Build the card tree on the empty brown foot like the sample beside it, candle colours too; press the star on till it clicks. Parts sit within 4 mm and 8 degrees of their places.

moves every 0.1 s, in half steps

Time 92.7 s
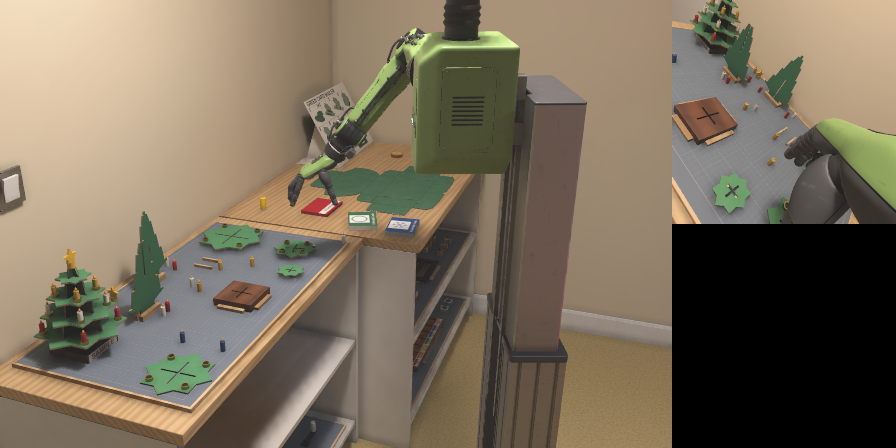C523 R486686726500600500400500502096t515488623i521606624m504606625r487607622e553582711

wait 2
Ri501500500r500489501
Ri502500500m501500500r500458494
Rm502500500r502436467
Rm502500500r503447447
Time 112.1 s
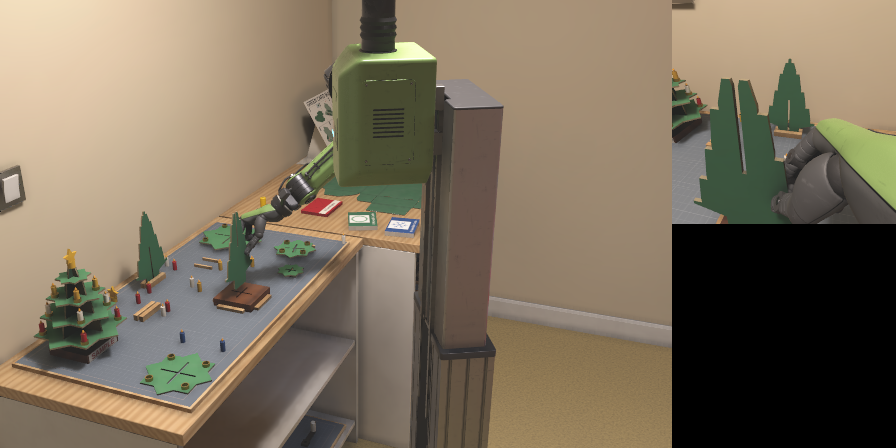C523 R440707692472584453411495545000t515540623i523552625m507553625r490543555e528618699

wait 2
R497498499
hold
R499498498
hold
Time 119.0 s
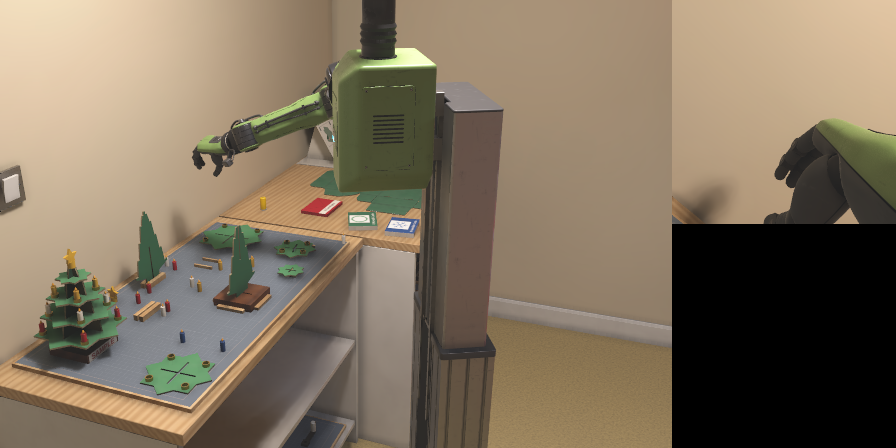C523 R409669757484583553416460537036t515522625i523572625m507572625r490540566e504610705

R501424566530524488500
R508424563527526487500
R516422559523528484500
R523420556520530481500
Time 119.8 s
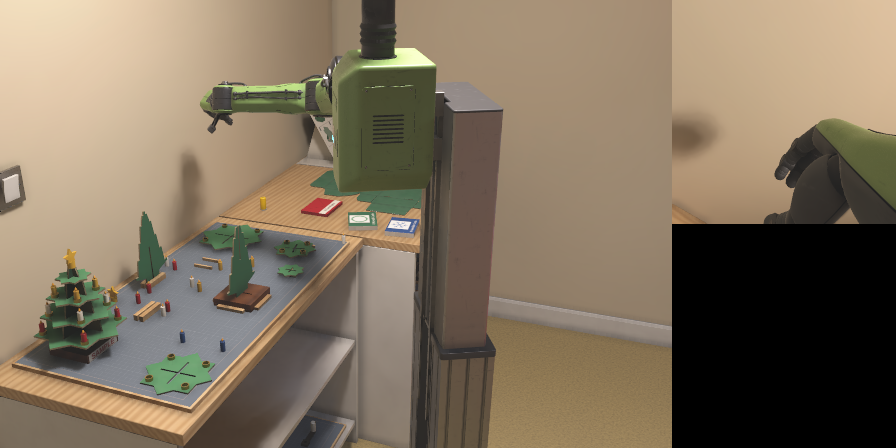C523 R420638781529562573425467558036t515522625i523572625m507572625r490540566e493608704

R555438522500530478500
R556444515495530476500
R550454507494526478500
R543464501492520484500
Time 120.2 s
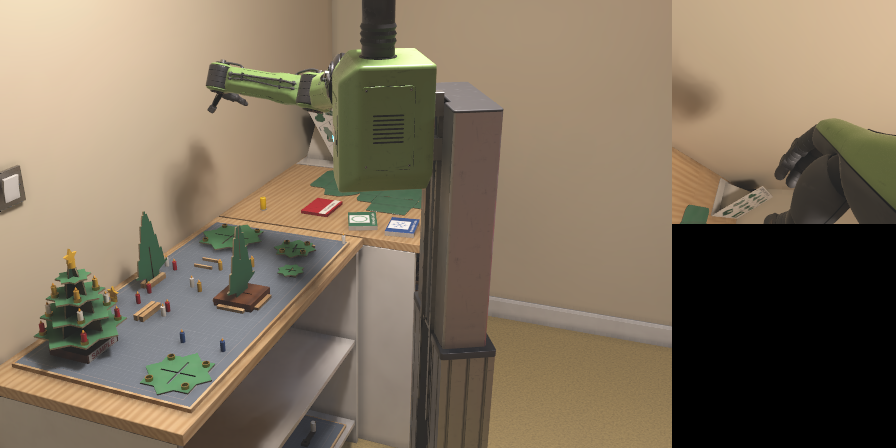C523 R432626784553558563435480573036t515522625i523572625m507572625r490540566e489605704

R533474499494514487500
R521484498496510491500
R513492498
hold
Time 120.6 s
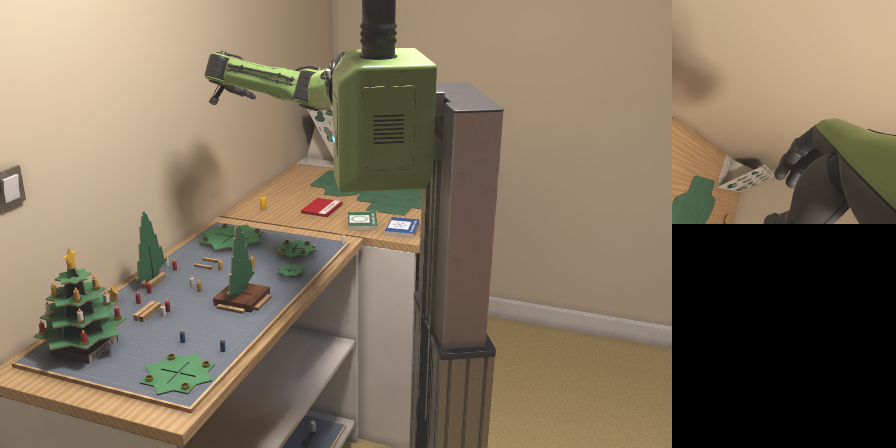C523 R437623784561556556439487578036t515522625i523572625m507572625r490540566e488604704

hold
hold
B495500500
B482500499
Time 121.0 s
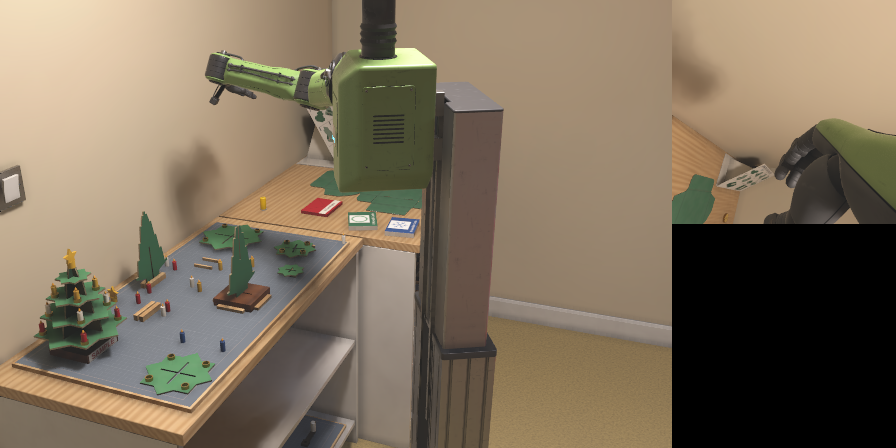C523 R437623784561556556439487578036t515522625i523572625m507572625r490540566e489603704

B466500499
B453500499
B447500499
B449500499
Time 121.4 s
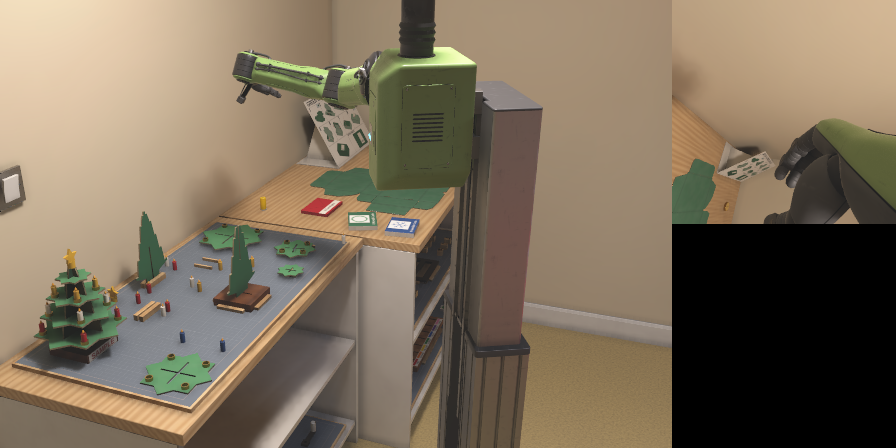C523 R459622786561556556440487579036t515522625i523572625m507572625r490540566e506603706

B460500500
B476500500
R486504498499500498500 B492500503
B500500511
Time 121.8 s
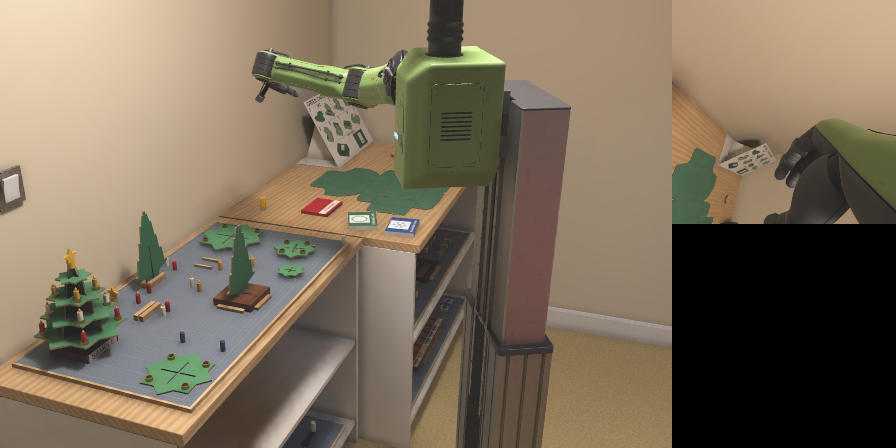C523 R466622787561556556439487578036t515522625i523572625m507572625r490540566e517604707

B502500524
R496498495 B500500538
R502496495 B500500550
B500500561
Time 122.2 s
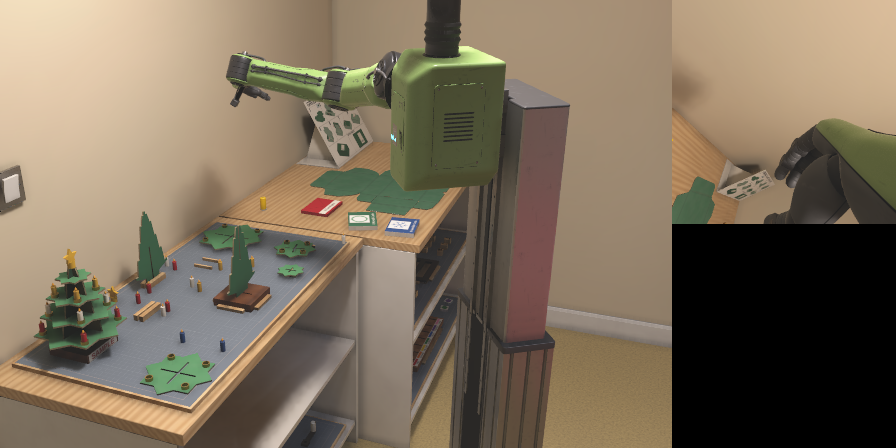C523 R443622774554556563431487571036t515522625i523572625m507572625r490540566e506604702

R497500497500500500500 B500500569
B500500575
R497500497 B500500579
B500500580
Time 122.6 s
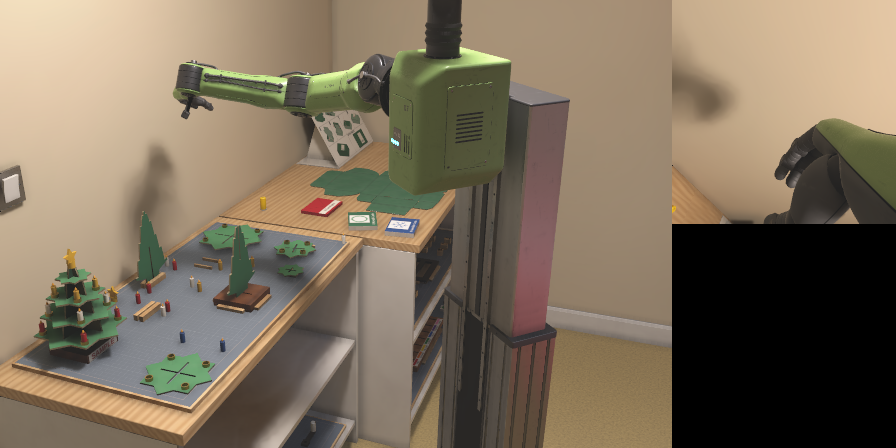C523 R405623744539556573417488554036t515522625i523572625m507572625r490540566e483604688

B499500579
R502498498 B500500575
B500500569
B500500560
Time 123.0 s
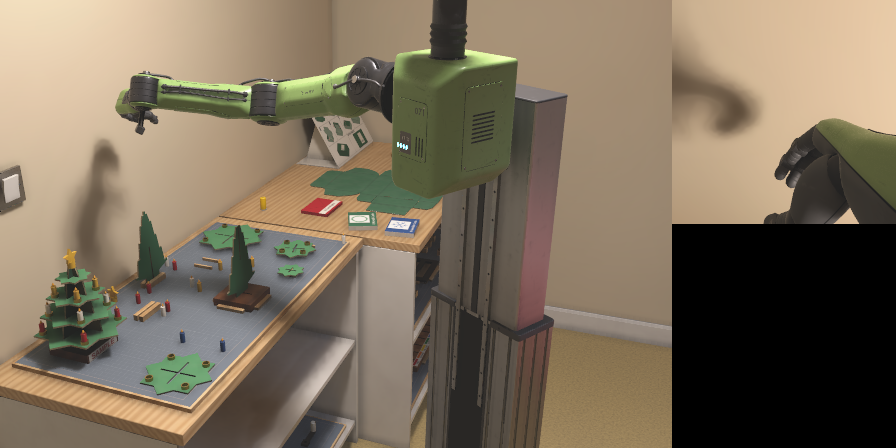C523 R376622707523556580407487536036t515522625i523572625m507572625r490540566e463604669

R500500502 B500500550
B500500538
B500500525
R501498504
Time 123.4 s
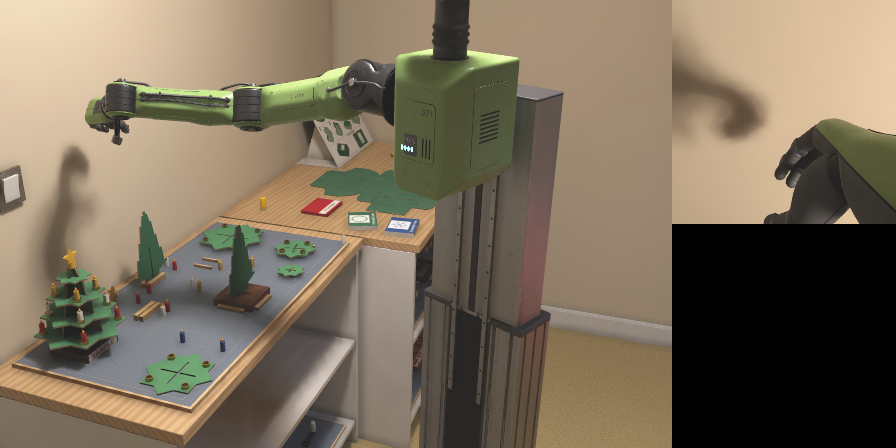C523 R365622689515556582404488526036t515522625i523572625m507572625r490540566e454604657

R501500506
hold
hold
hold
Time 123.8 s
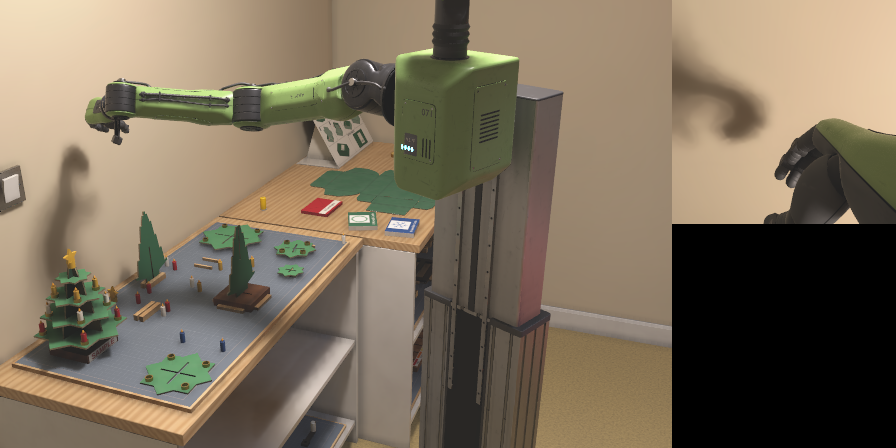C523 R366623690515556581404488527036t515522625i523572625m507572625r490540566e454604657

hold
hold
R500502500
R500510500e500510500
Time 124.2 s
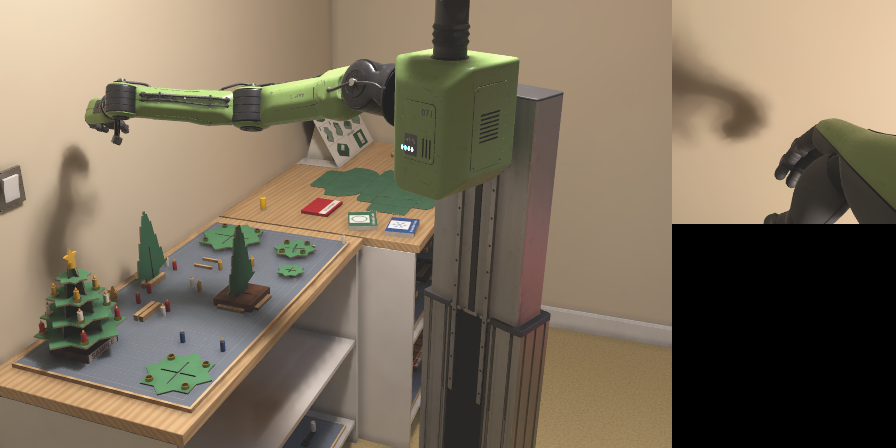C523 R365623690515556581404487526036t515522625i523572625m507572625r490540566e454604657

R502520500e500520500
R500528500e500530500
R500532500e500536500
R500540500e500542500
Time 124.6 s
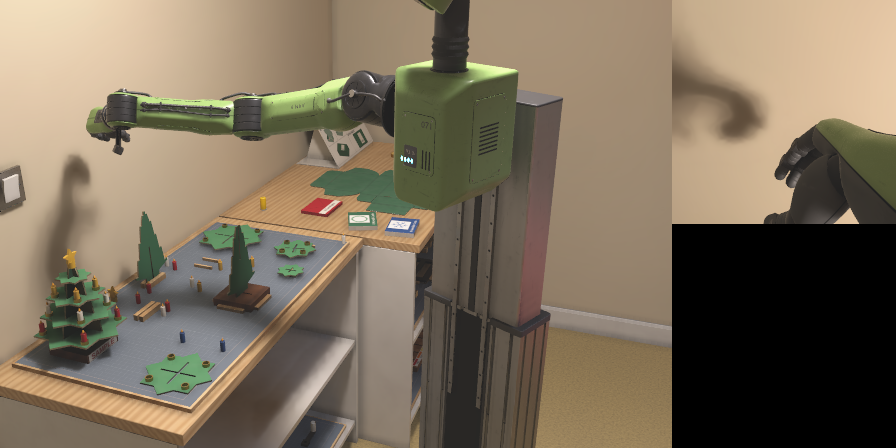C523 R365629690515556581404488527036t515522625i523572625m507572625r490540566e454609657

R502548498e500546500
R502554498e502548500
R500552500e502546500
R500546500e500544500
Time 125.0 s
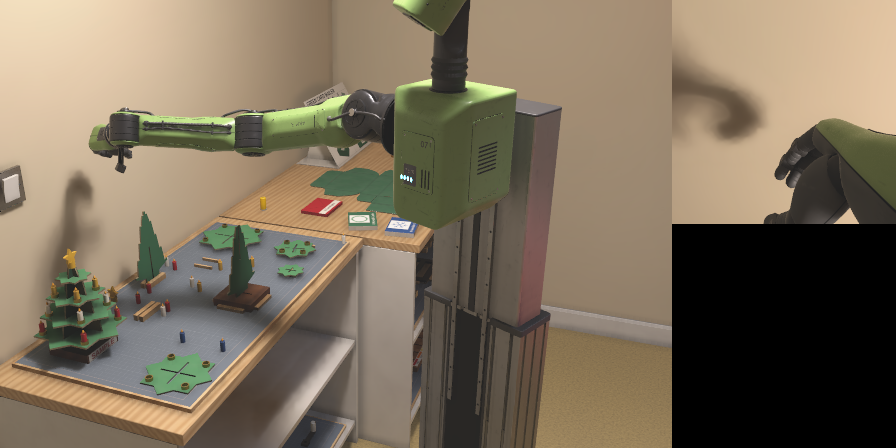C523 R365640690515556581404487526036t515522625i523572625m507572625r490540566e454619657

R500542500e500542500
R500538498e500542500
R500540498e500542500
R500540500e500542500
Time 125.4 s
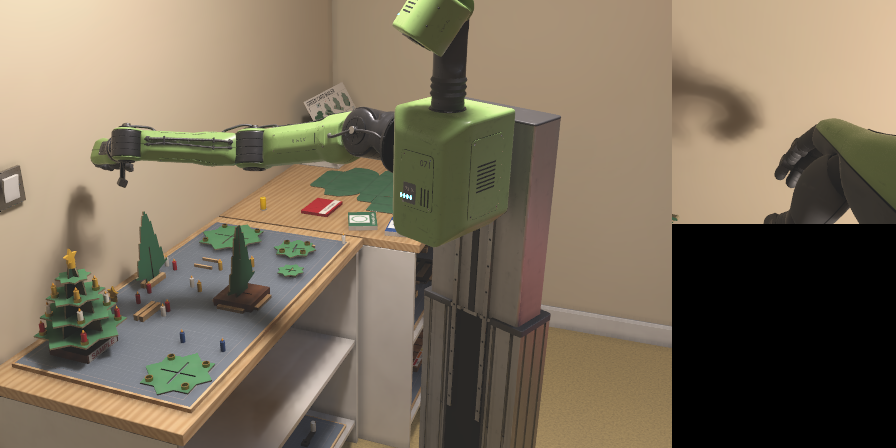C523 R365649690515556581404487526036t515522625i523572625m507572625r490540566e454627657

R500542500e500542500
R500540500e500542500
R500544498e500544500
R502542498e500544500
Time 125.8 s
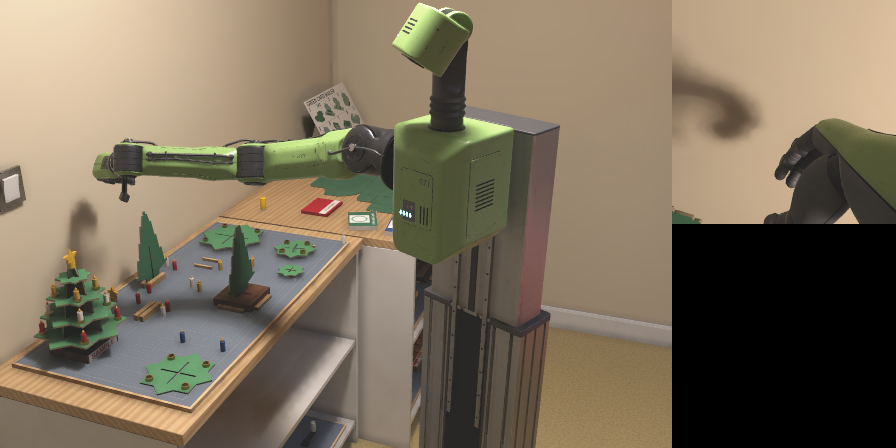C523 R365658690515556581404487526036t515522625i523572625m507572625r490540566e454636657

R502542500e500542500
R500540500e500540500
R500540500e500540500
R500540500e500542500
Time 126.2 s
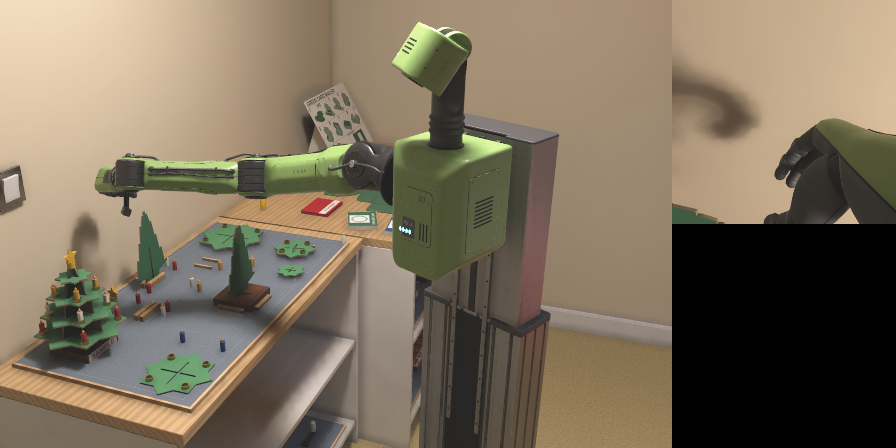C523 R366666690515556581404487526036t515522625i523572625m507572625r490540566e454645657

R500542500e500544500
R500542500e500544500
R500544498e500544500
R500540498e500542500
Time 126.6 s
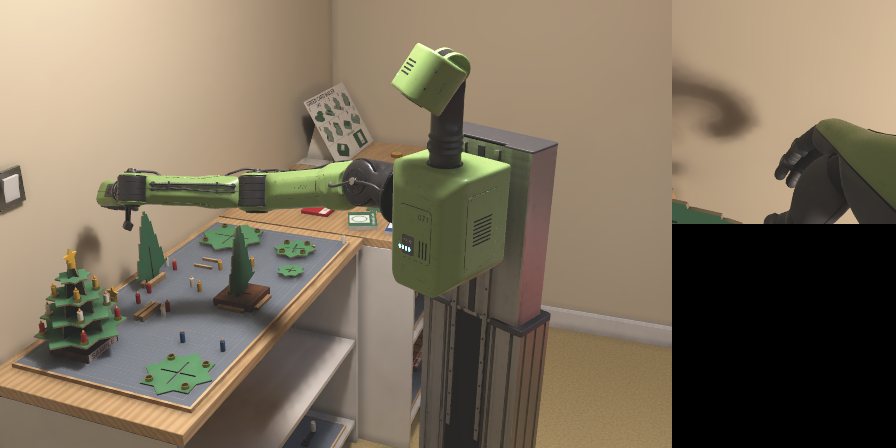C523 R365675690515556581404487526036t515522625i523572625m507572625r490540566e454654657

R500542498e500542500
R500540500e500540500
R502540500e500540500
R502540500e500540500
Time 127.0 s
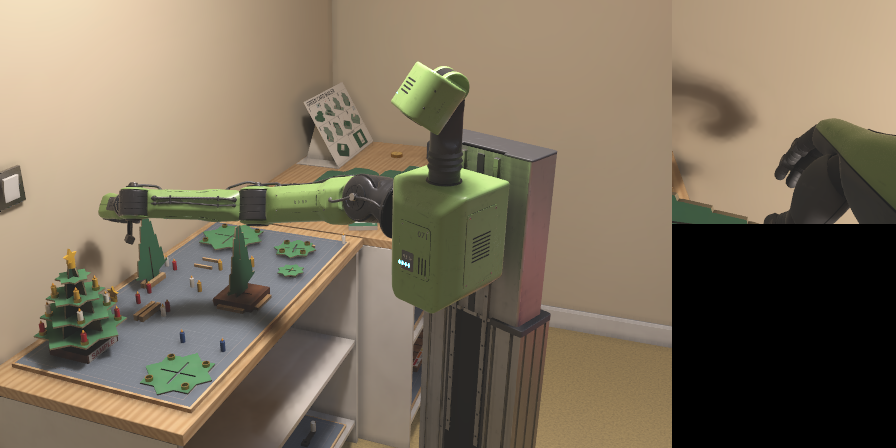C523 R366684690515556581404488526036t515522625i523572625m507572625r490540566e454662657

R500540500e500540500
R500538500e500540500
R500538500e500540500
R500538498e500542500
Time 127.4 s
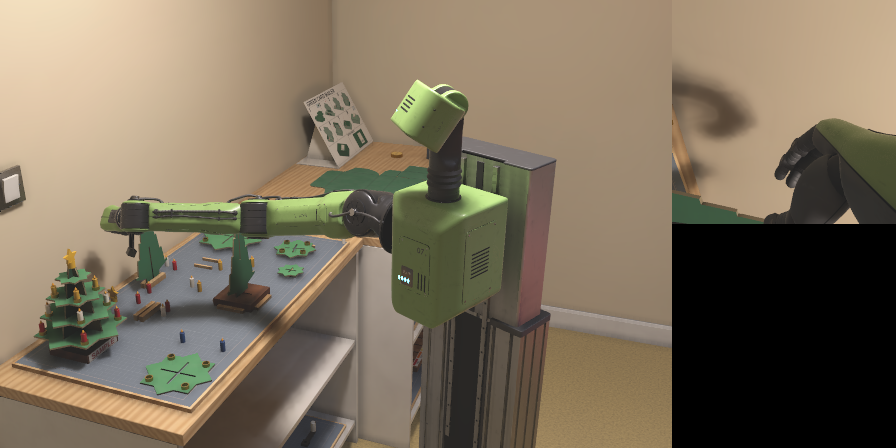C523 R365692690515556581404487526036t515522625i523572625m507572625r490540566e454671657

R500542498e500544500
R500542500e500544500
R500538500e500542500
R500528500e498536500
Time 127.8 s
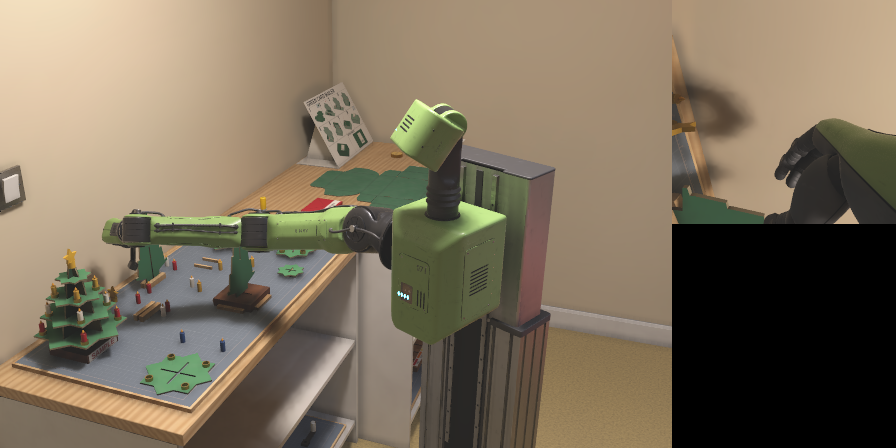C523 R365700690515556581404488526036t515522625i523572625m507572625r490540566e454680657

R502518498e500526500
R502510500e500514500
hold
hold
hold
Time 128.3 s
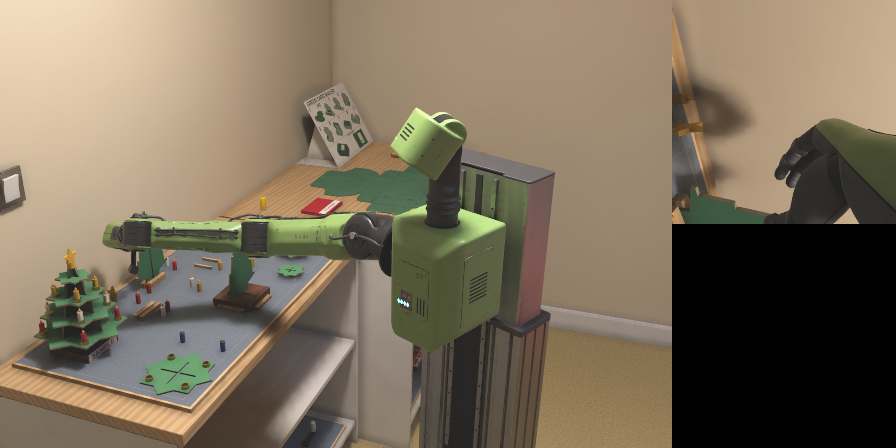C523 R365702690515556581404488527036t515522625i523572625m507572625r490540566e454683657

hold
R500512500
R502526500498500500500
R502544500496500497500
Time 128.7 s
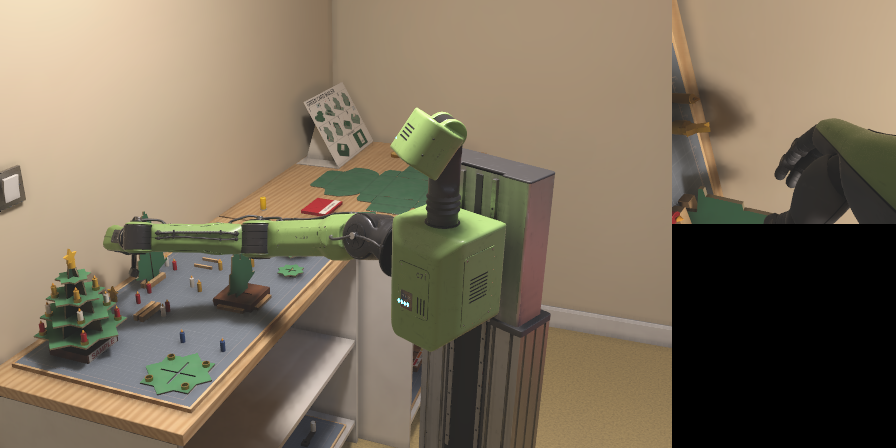C523 R366705690516557581404488527036t515522625i523572625m507572625r490540566e454684656

R502554502496500497500
R504546503496502497500
R504530501
R502514500498500500500
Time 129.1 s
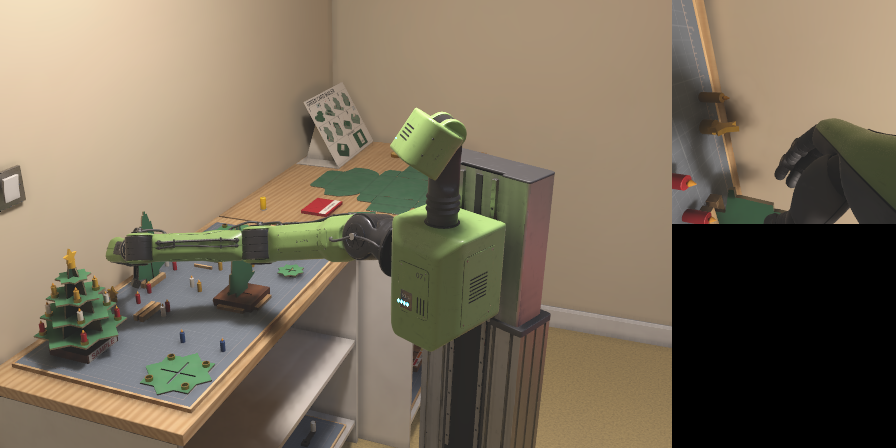C523 R366714690517558580404490528036t515522625i523572625m507572625r490540566e455687656

hold
hold
hold
R503506507
R505514517502502500500e504500503
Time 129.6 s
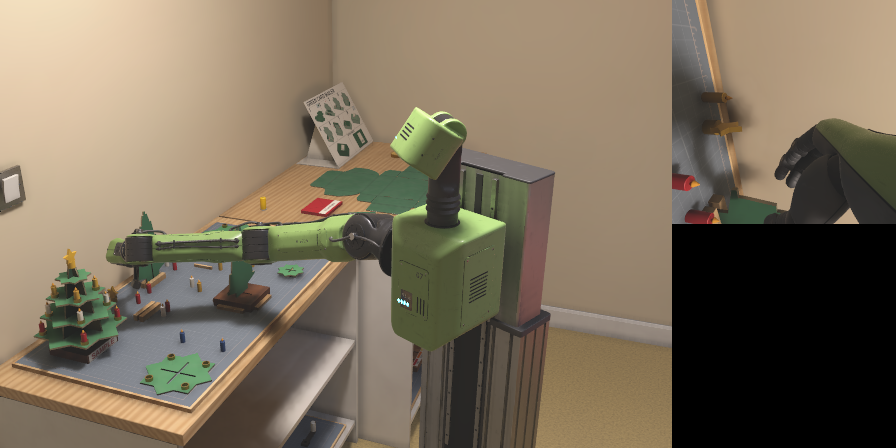C523 R366714691517558580404490527036t515522625i523572625m507572625r490540566e455687655

R507522530
R506528536502502498500
R506518532502502498500
R508514520
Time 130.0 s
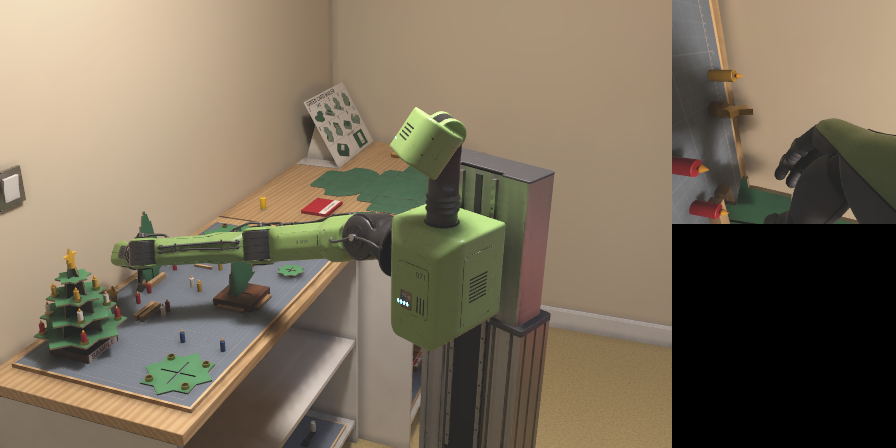C523 R368719697519557580405490529036t515522625i523572625m507572625r490540566e455688656

R504506509
R501502504500500500500
hold
Rt500506500i500496500m499496500
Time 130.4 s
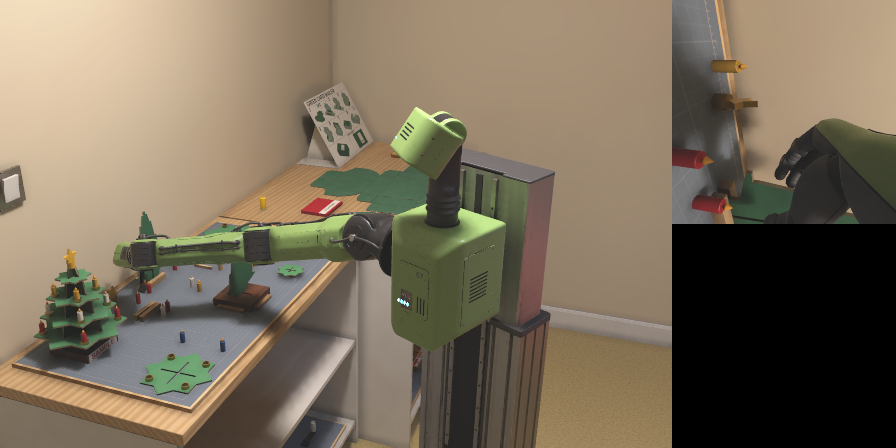C523 R368720699519556580405490529036t515522625i523572625m507572625r490540566e456688656

Rt500507500i500495500m499495500
Rt500507500i500495500m500495500
Rt500506500i500495500m500495500
Rt500505500i500495500m500495500
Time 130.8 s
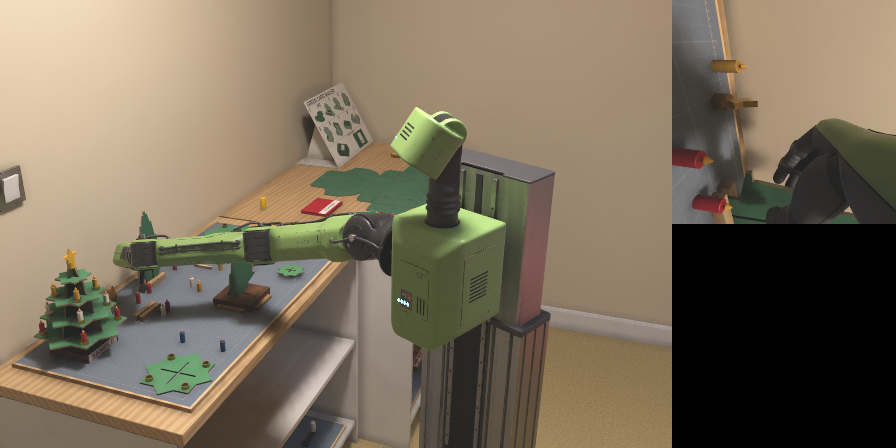C523 R368720699519556580405490529023t515529625i523567626m506567625r490540566e456688656

Rt500505500i500495500m500495500
Rt500506500i500494500m500495500
Rt500506500i500495500m500495500
Rt500506500i500494500m500495500
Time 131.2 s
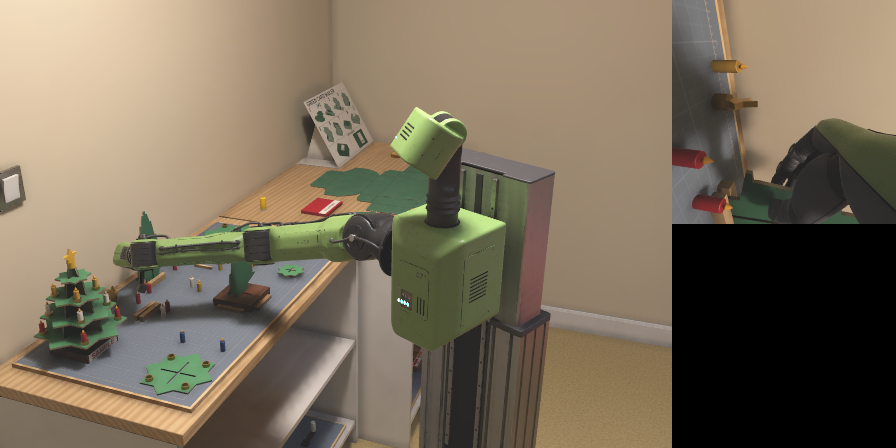C523 R368720699519556580405490529010t515536625i523560626m506560625r490540566e456688656

Rt500506500i500494500m500495500
Rt500506500i500494500m500495500
Rt500502500i500494500m500495500
Rt501511496i499495498m500496498
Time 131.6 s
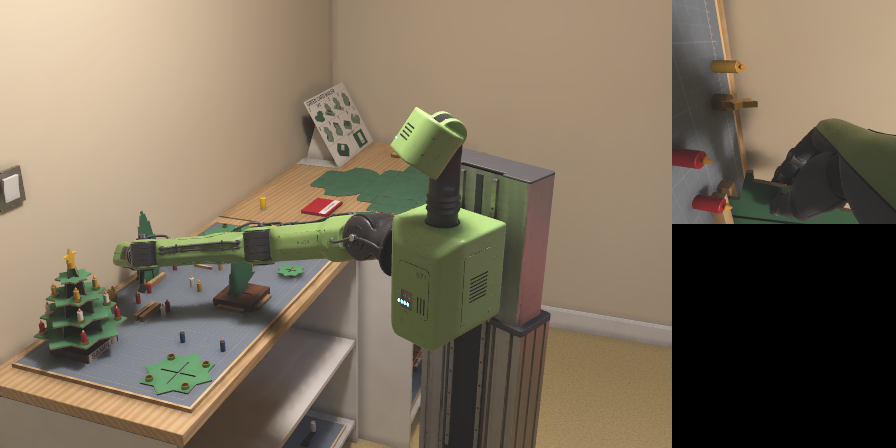C523 R368720699519556580405490529002t515539626i524555626m506556626r490540566e456688656

Rt503529486i497487494m499488493r500500498
Rt507545472i495480488m498481487r500500497
Rt508547468i494477487m498478485
Rt508546469r500500497
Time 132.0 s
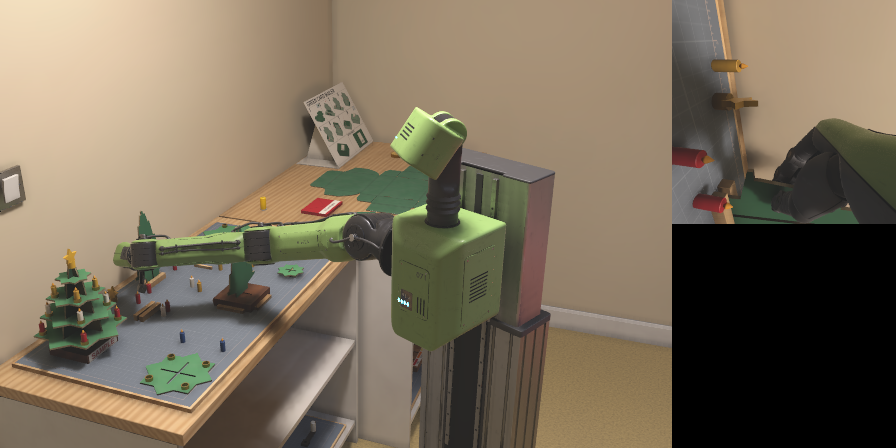C523 R368720699519556580405490530000t515542624i524554625m507555625r490540563e456688656

Rm498478486r500500497
hold
Rr500500497
hold
R500498498r500501497
R498492498502500500500
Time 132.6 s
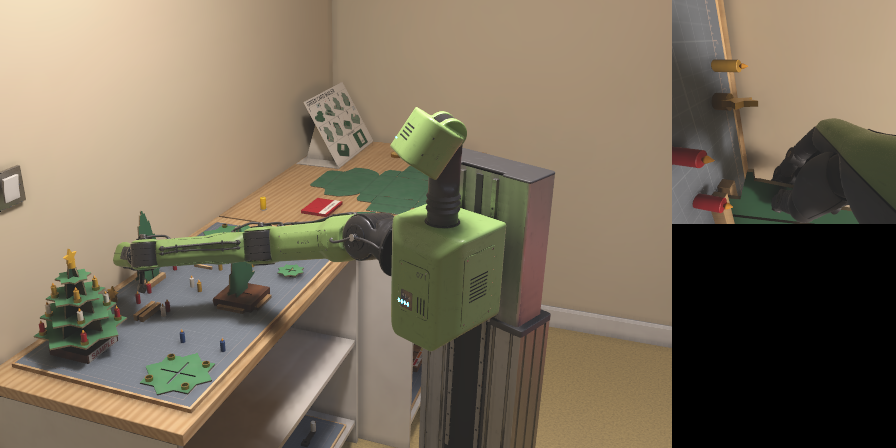C523 R368720699519556580405490530000t515542624i524553625m506555625r490541558e456688657

R498482498
R499470496504500499500i493477487r500501499
R499462496504500499500
R500470498504500499500
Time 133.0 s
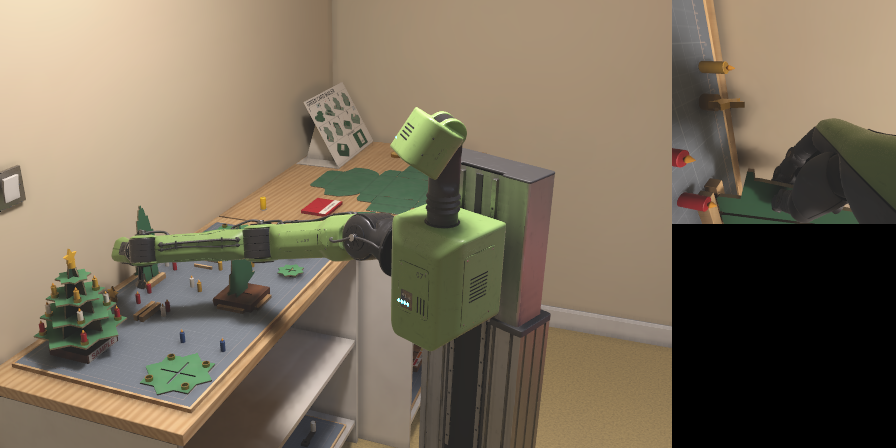C523 R368715698519555582405490529000t515542624i524553625m506555625r490542557e455686657

R500480498i493476487r500501499
R500490498
hold
hold
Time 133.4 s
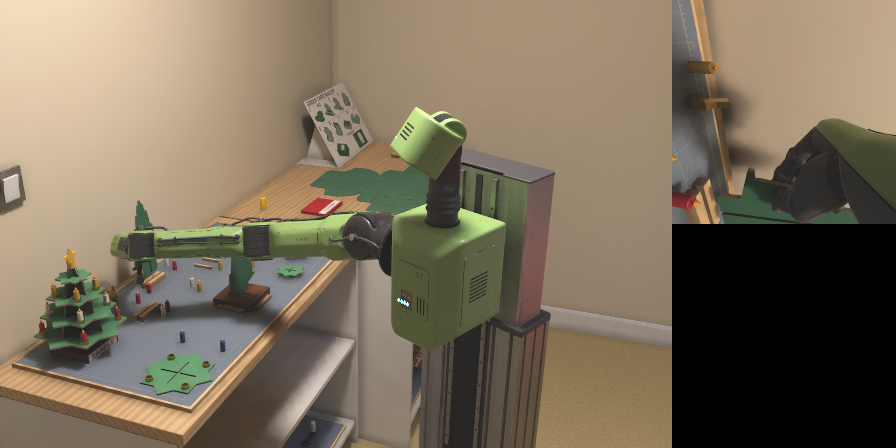C523 R368712698519554582405490529000t514542624i524554625m506555625r490543556e455685657

R502500500
R502498500
R502486502502500500500
R500474502504500501500
R500468502504500501500
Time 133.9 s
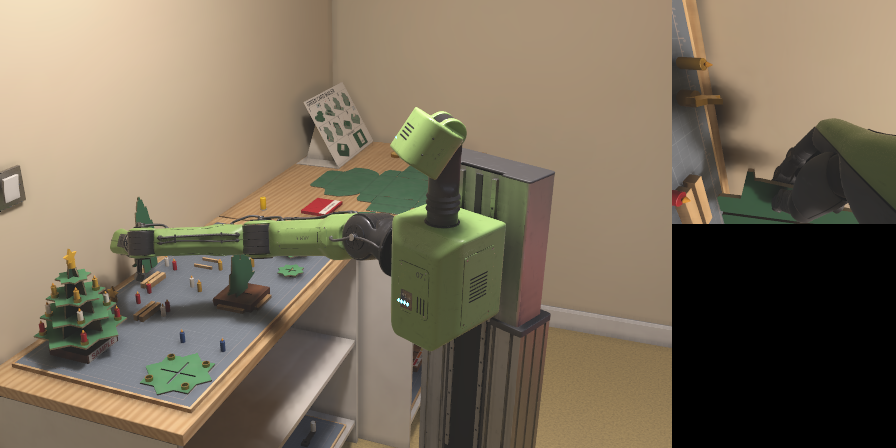C523 R368709698519552583405490529000t514542624i524554625m506555625r490543556e455684658

R500470502504500501500
hold
R502494500
hold
hold
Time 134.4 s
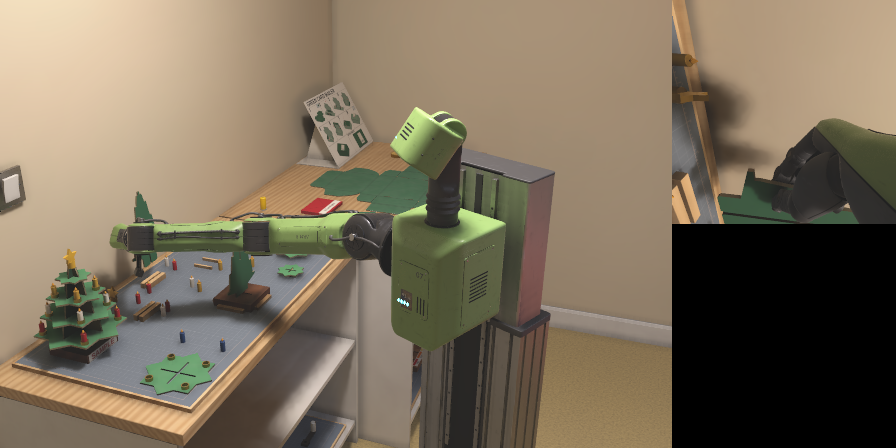C523 R368706699519551584405489529000t514542624i524554625m506555625r490543556e455683658

R500498500
R500494500
R500488500e500490500
R502482498e500482500
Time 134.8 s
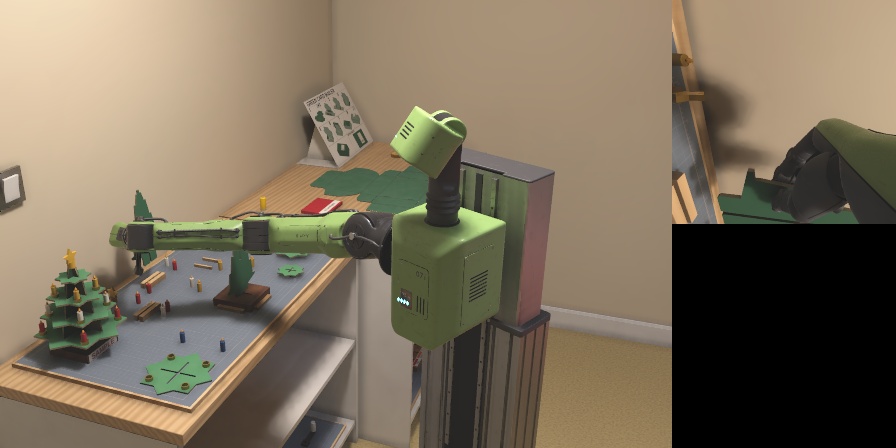C523 R368705699519551584405489529000t514542624i524554625m506555625r490543556e455682658

R502474498t509545470i494475486m499477485e500474500
R502468498e500468500
R500460500e500462500
R500454500e500456500
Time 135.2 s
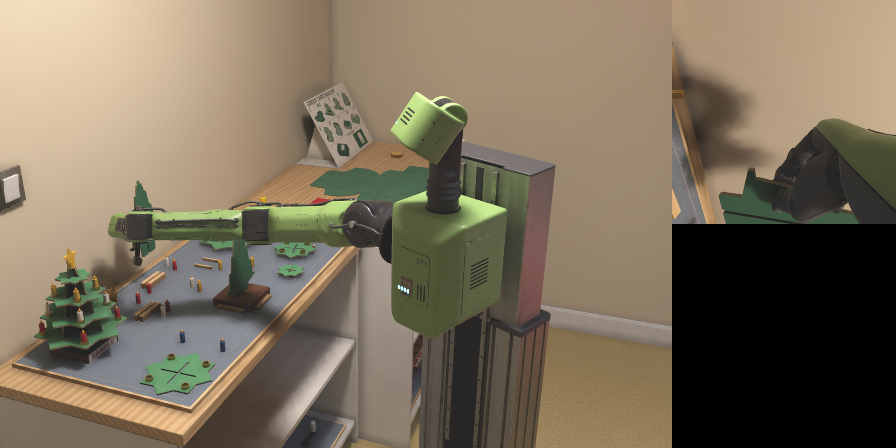C523 R368698699519551584405489529000t514542624i523554625m506555625r490543556e455675658

R502448500e500452500
R502440500e500448500
R502444498e500450500
R500448498e500452500
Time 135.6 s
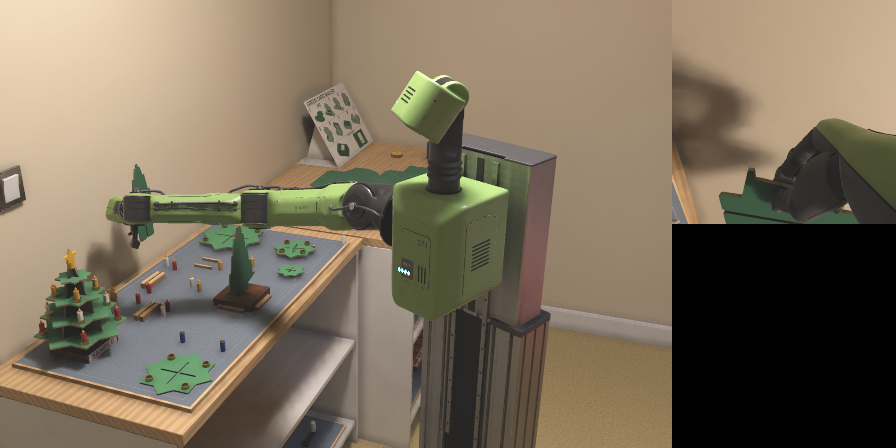C523 R368687699520551584405489529000t514542624i523554625m506555625r490543556e455665658

R500452500e500454500
R502452500e500454500
R502454500e500454500
R502454500e500454500
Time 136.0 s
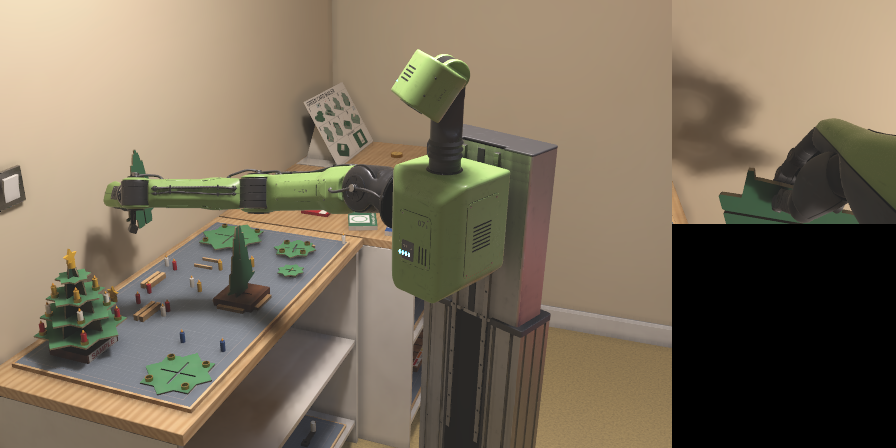C523 R368676699520551584405489529000t514542624i523554625m506555625r490543556e455655658

R502452500e500454500
R502452498e500454500
R500450498e500452500
R500450498e500452500
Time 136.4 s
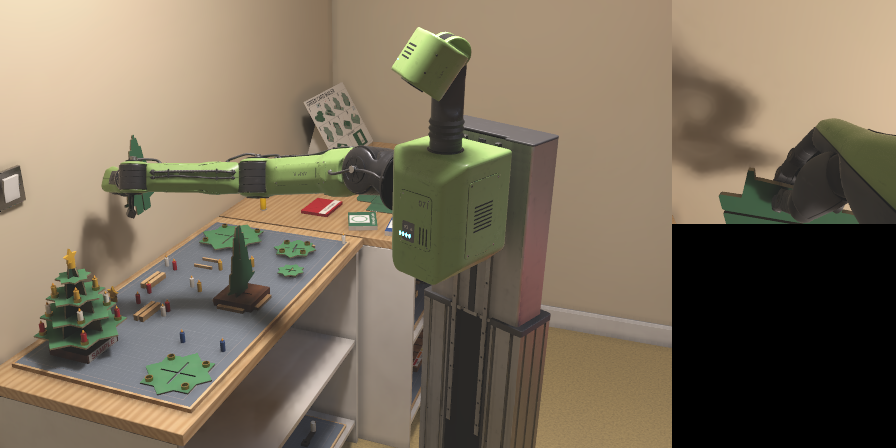C523 R368667699520551584405489529000t515542624i523554625m506555625r490543556e455645658

R502450500e500452500
R502454500e500454500
R502454500e500454500
R502452500e500454500
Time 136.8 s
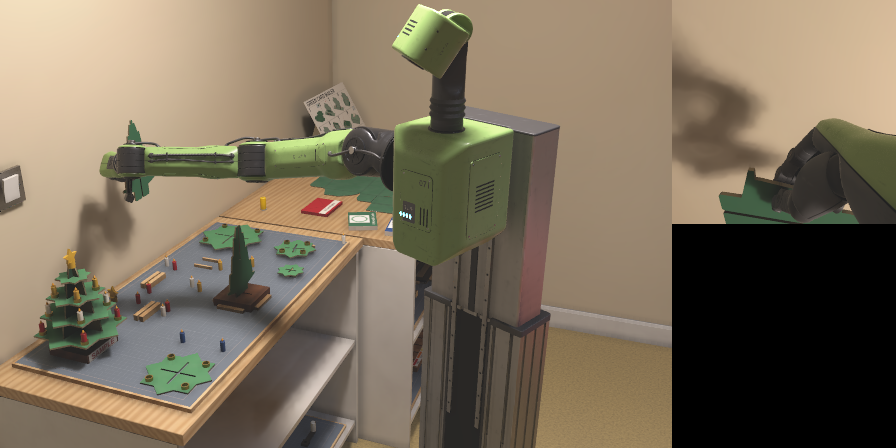C523 R368656699520551584405489529000t514542624i523554625m506555625r490543556e455635658

R502450498e500452500
R502450498e500452500
R500450498e500452500
R500452500e500454500
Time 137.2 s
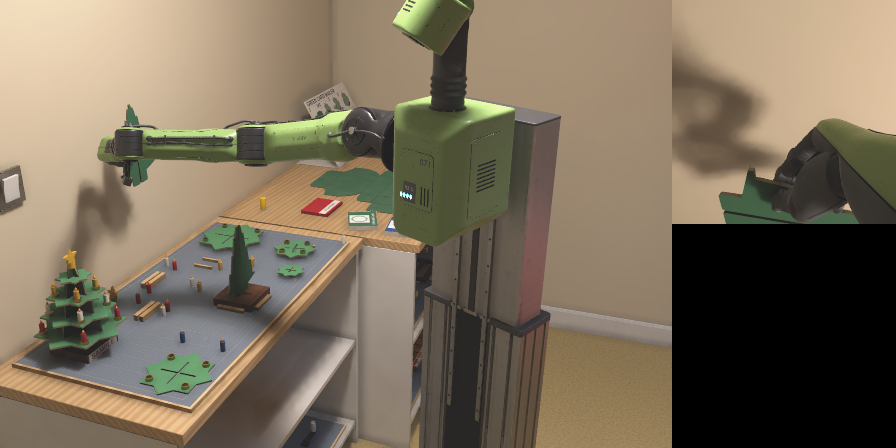C523 R368646699520551584405489529000t514542624i523554625m506555625r490543556e455625658

R502454500e500454500
R502454500e500454500
R502452500e500452500
R502452498e500452500
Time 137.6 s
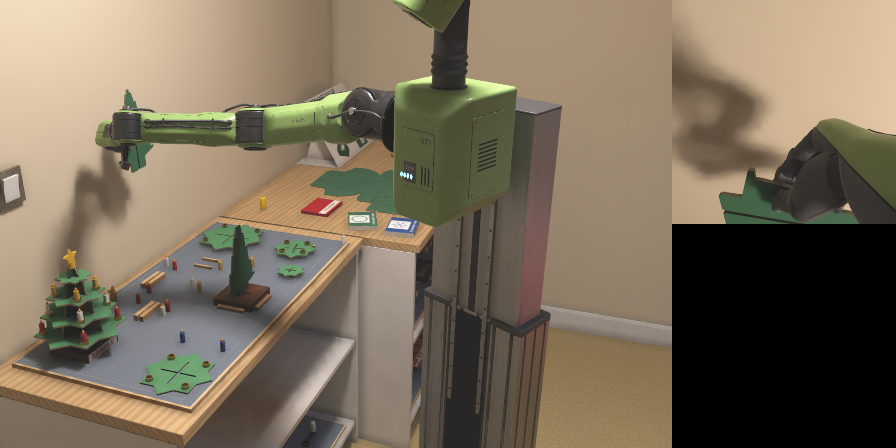C523 R368637699520551584405489529000t514542624i523554625m506555625r490543556e455616658

R502452498e500454500
R500452498e500454500
R500452500e500454500
R502452500e500454500
